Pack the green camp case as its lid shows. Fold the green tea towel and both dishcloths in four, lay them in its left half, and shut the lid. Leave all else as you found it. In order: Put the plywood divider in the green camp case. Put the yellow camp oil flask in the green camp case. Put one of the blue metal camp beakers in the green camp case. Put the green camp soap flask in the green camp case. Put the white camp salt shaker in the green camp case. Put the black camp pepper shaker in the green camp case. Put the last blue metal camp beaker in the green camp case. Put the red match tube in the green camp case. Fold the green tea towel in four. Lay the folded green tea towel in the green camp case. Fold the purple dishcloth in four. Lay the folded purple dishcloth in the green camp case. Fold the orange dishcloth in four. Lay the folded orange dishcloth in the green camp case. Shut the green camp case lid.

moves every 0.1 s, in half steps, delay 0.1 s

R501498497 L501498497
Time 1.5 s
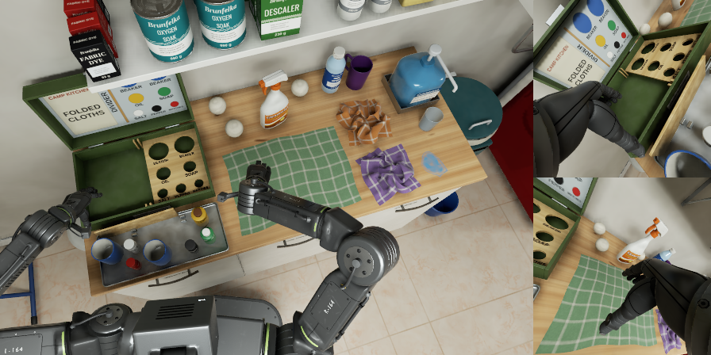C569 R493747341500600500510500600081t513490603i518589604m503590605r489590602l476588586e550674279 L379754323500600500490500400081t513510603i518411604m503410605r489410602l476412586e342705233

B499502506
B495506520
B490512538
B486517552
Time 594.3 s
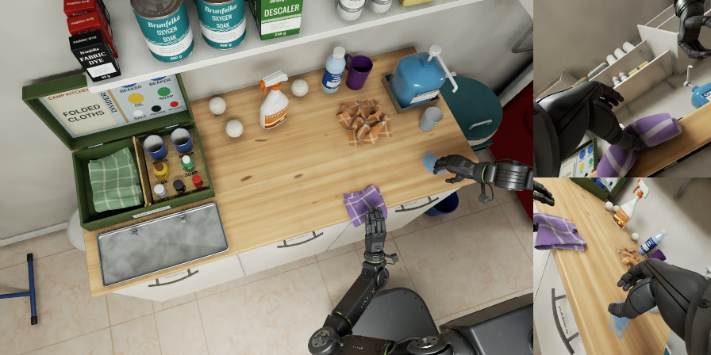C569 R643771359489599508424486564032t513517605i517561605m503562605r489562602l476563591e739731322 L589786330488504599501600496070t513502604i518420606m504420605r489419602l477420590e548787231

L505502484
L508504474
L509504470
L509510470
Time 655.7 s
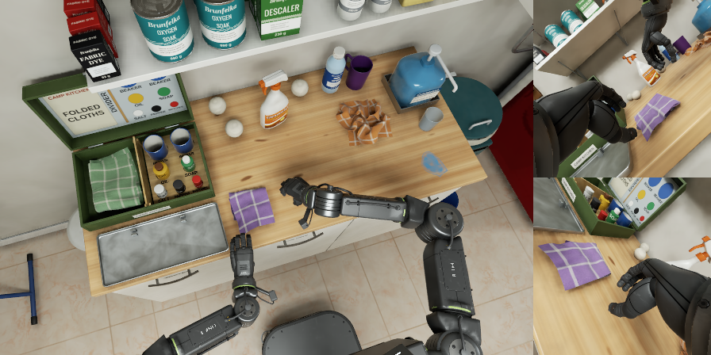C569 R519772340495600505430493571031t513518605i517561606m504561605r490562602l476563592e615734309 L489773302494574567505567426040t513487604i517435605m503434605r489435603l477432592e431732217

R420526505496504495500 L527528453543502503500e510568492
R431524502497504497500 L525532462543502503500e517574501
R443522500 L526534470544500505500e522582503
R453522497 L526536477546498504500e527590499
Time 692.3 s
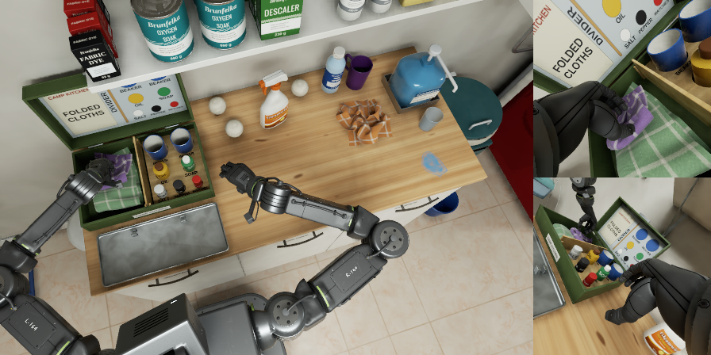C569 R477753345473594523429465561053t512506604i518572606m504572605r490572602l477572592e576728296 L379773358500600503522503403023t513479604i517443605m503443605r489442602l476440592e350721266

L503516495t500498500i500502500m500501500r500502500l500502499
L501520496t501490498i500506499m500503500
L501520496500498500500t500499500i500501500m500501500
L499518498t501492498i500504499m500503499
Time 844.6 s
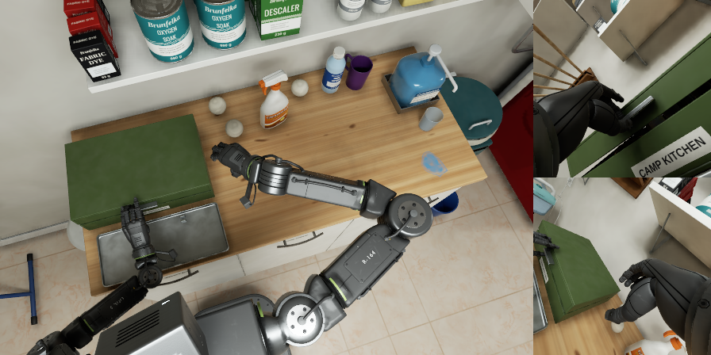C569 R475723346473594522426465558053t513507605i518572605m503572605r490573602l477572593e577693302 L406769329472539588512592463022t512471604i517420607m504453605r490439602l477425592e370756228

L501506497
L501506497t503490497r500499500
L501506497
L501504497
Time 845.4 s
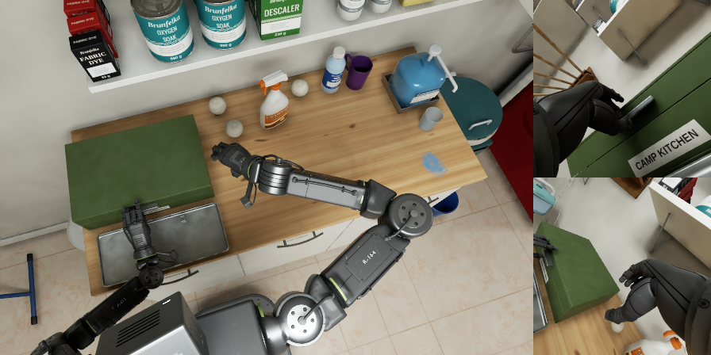C569 R475723346472594522426465558053t513507605i518572605m503572605r490573602l477572593e577693302 L406772328471539588512592463022t513471604i517420607m504453605r490439602l477425592e371757228

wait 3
Lt501496499m500504499
Lt500499500m500501500
L501500497t500501500i500499500m500499500r500499500l500499500
L502500493t500502500i500498500m500498500r500498500l500498499
L503498491t500503500i500498500m500498500r500497500l500497499
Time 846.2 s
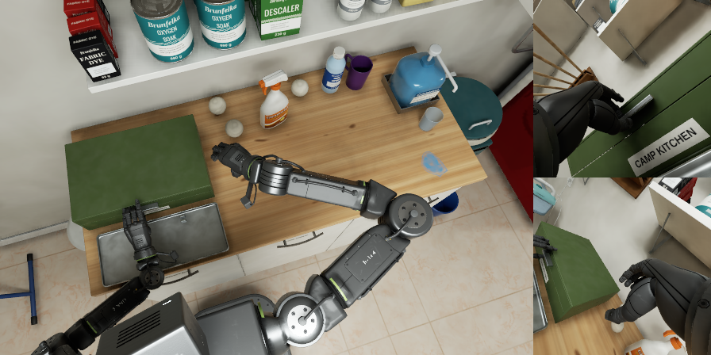C569 R475723346472594522426465558053t513507605i518572605m503572605r490573602l477572593e577693302 L406772328471539588512592463023t513470604i517420607m503450605r490439602l477425592e371757228

L504498486t500503500m500498500r500497500l500496499e504506486
L505496484498500501500t500513500i500496499m500489499r500492500l500493497e506508481
L505496482t500522500i500495498m500482500r500488500l500493497e505508477
L502494480496502499500t499526500i500495498m500477500r500484500l500493497
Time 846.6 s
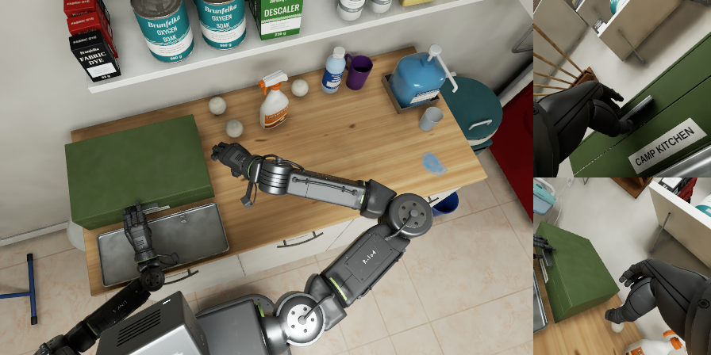C569 R475723346472594522426465558053t513507605i518572605m503572605r490573602l477572593e577693302 L407772326472540587512592462032t513475604i517417606m503445605r490434602l477422590e372757226

L499492479493504498500i500496499m500481500r500489500l499493497
L498482480488504496500t500510500m500488500l499495497
L494468481483502493500t500504500
L486452483477500493500
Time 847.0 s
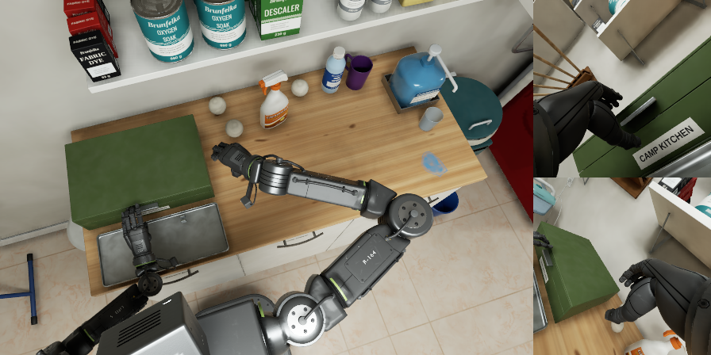C569 R475723346472594522426465558053t513507605i518572605m503572605r490573602l477572593e577693302 L408771323474544586513590458071t512500605i517414605m503421605r490419602l477415587e370757222

L479436486472498490500l500499499
L470422491467500490500l500499500
L464412493465500488500l499500500e446444516
L456404500463500489500l500501501e441432526
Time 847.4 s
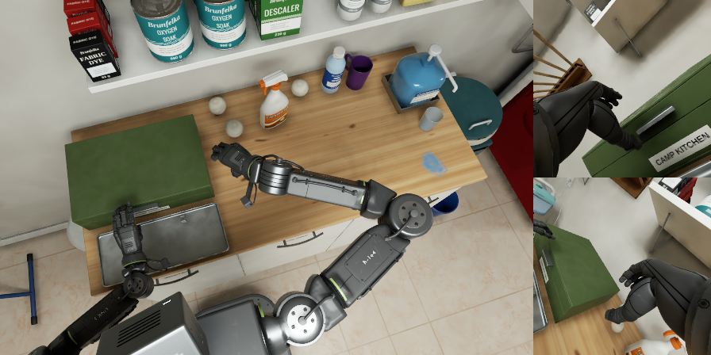C569 R475723346472594522426465558053t513507605i518572605m503572605r490573602l477572593e577693302 L404761321476559577518581444074t512502605i517412605m503419605r490419602l477416588e364751220

L451402504463500489500l500502501e442424534
L446402509460500488500l500503502
L446406509458502488500l500502501e449408542
L449412511458500488500e455410542
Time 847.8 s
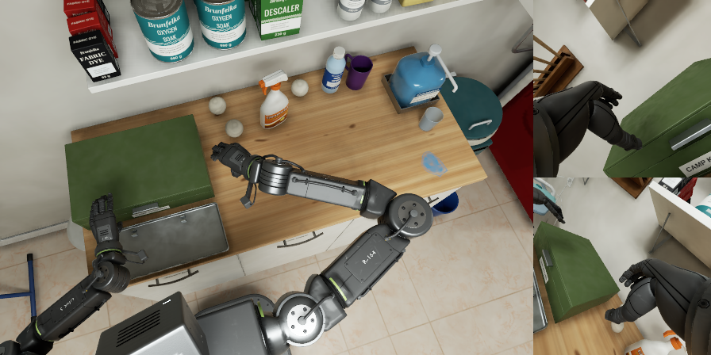C569 R475723346472594522426465558053t513507605i518572605m503572605r490573602l477572593e577693302 L396745321481576562523565427074t512502605i517412605m503419605r490419602l477418589e354739225

L454422509460500488500e464418537
L462436506465500488500i501500500e475426533
L472450505469500489500i500501501e477426526
L484468501i500502501e484444516
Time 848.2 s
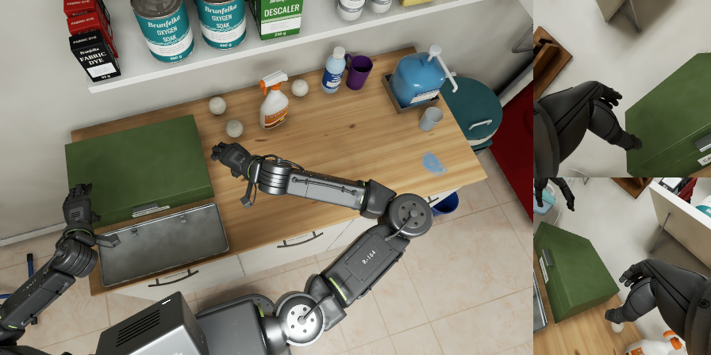C569 R475723346472594522426465558053t513507605i518572605m503572605r490573602l477572593e577693302 L387732323487590542527544414074t512502605i517413605m503419605r490419602l477418589e347724232

L491484499491500497500i500503500
Li500504500
Li500504500
Li500501499
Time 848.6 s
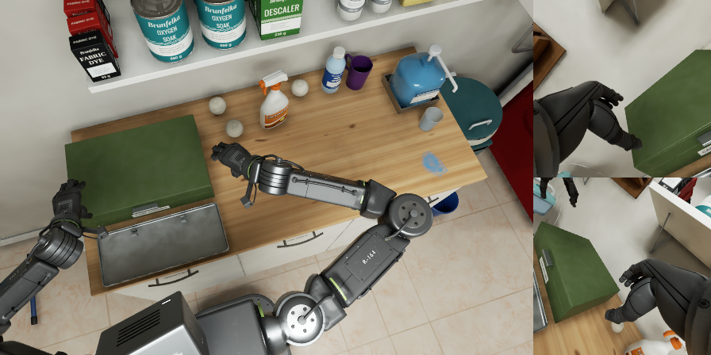C569 R475723346472594522426465558053t513507605i518572605m503572605r490573602l477572593e577693301 L385728323489594534528535411071t512502605i517418606m503419605r490419602l477418589e345716234

Li500498498
hold
L502500499i500498498
L503500501
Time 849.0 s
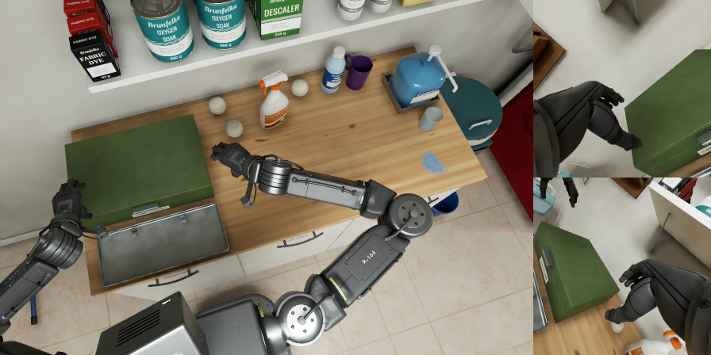C569 R475723346472594522426465558053t513507605i518572605m503572605r490573602l477572593e577693301 L385728323489594534528535411070t512502605i517420606m503419605r490419602l477418589e345716234

hold
L502498499
hold
hold
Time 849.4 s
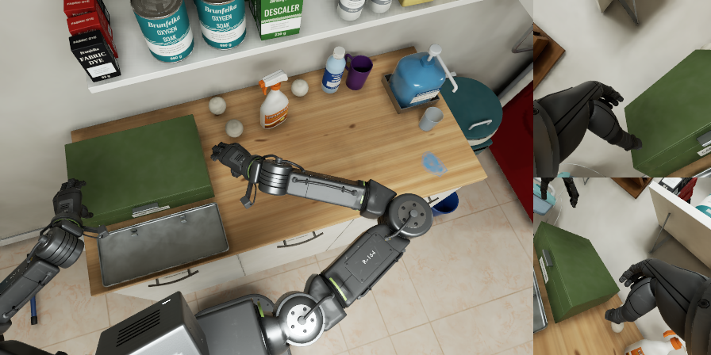C569 R475723346472594522426465558053t513507605i518572605m503572605r490573602l477572593e577693301 L385728323489594534527535411071t512502605i517419605m503419605r490419602l477418589e345717235

hold
hold
hold
hold
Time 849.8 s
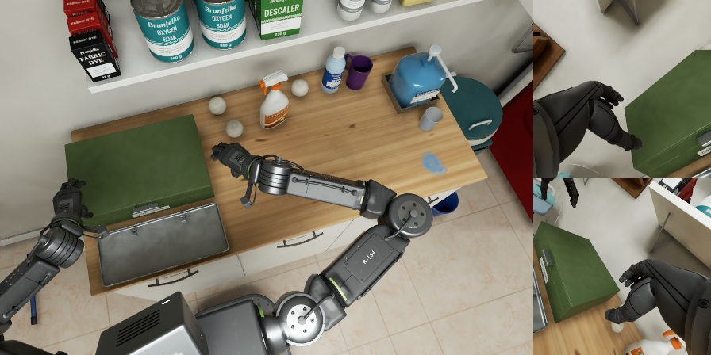C569 R475723346472594522426465558053t513507605i518572605m503572605r490573602l477572593e577693301 L385728323489594534527535411071t512502605i517419605m503419605r490419602l477418589e345717235

hold
hold
hold
hold
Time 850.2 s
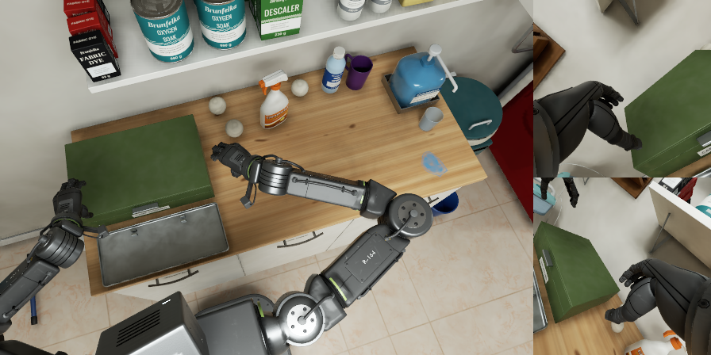C569 R475723346472594522426465558053t513507605i518572605m503572605r490573602l477572593e577693301 L385728323489594534527535411071t512502605i517419605m503419605r490419602l477418589e345717235

done
